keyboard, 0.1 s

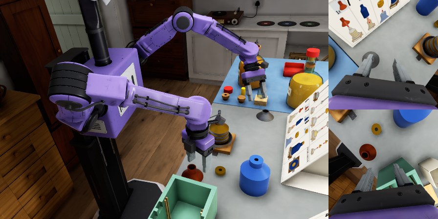R 46 619 601, 0 100 0, 65 0 -76, 57. L 359 651 1009, 11 84 -54, -98 -1 -21, 57. Base. Camera 768, -6 55 83, 99 11 0

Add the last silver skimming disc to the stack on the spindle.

L> d8 f9 s1 q1
